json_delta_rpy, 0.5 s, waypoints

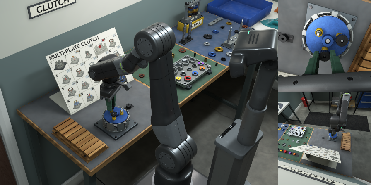R 465 -48 963, 0 0 -100, -35 94 0, 23. Base. Camera -395 713 1945, 53 -58 -62, -73 -69 2

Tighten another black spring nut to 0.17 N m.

{"arm": {"position": {"x": 0.2, "y": -0.7, "z": -0.5}, "rotation": {"roll": 0.0, "pitch": 0.1, "yaw": -5.9}, "grip": 0.35}}
